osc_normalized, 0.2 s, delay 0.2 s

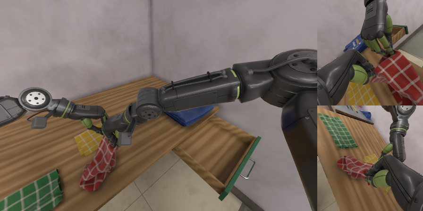R 377 149 936, 2 10 -99, 25 96 11, 0, tips 15 41 125, 22 51 126, 4 48 126, -12 47 121, -28 49 109. L 437 215 932, 0 -23 -97, -43 88 -21, 0, tips 15 -37 124, 21 -51 126, 4 -49 126, -13 -47 122, -28 -49 109. Base. Head 0 36. Camera 110 2 1295, 81 0 -59, 0 -100 0

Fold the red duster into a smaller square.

[0.085, -0.100, -0.114, 0.000, 0.000, 0.000, 1.00, 0.000, 0.000, 0.000, 0.000, 0.000, 0.000, 0.000, 0.000, 0.000, 0.000, 0.000, 0.000, 0.000, 0.000, 0.000, 0.087, -0.100, -0.114, 0.000, 0.000, 0.000, 0.99, 0.000, 0.000, 0.000, 0.000, 0.000, 0.000, 0.000, 0.000, 0.000, 0.000, 0.000, 0.000, 0.000, 0.000, 0.000, 0.000, 0.000, 0.000, 0.000, 0.000]
